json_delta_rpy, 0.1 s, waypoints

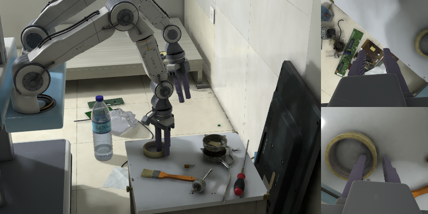R 688 -107 25, 0 0 -100, 58 -82 0, 30. L 792 42 154, 17 -17 -97, -71 -71 0, 31. Camera 475 -1714 996, 11 89 -44, 99 -14 -2

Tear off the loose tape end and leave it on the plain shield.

{"right": {"position": {"x": 0.6, "y": -24.5, "z": 72.0}, "rotation": {"roll": 0.2, "pitch": 0.1, "yaw": -0.2}}, "left": {"position": {"x": -0.3, "y": -1.3, "z": 1.0}, "rotation": {"roll": 0.4, "pitch": 0.0, "yaw": 0.0}}}
